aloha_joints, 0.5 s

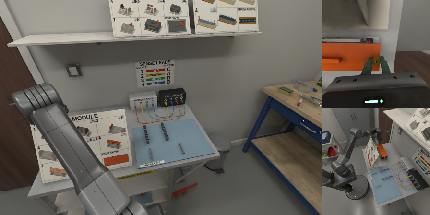R joints -27 65 36 0 79 -150, 730 262 120, 0 0 -100, 6 100 0, 23. Torso joints 523. Base. Camera -85 -31 711, 75 -30 -58, -37 -93 0
[-0.463, 1.134, 0.622, -0.001, 1.381, -2.619, 0.21, 0.523, 0.000, 0.000, 0.000]

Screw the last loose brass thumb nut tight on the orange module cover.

[-0.464, 1.138, 0.616, -0.006, 1.384, -2.105, 0.00, 0.523, 0.000, 0.000, 0.000]
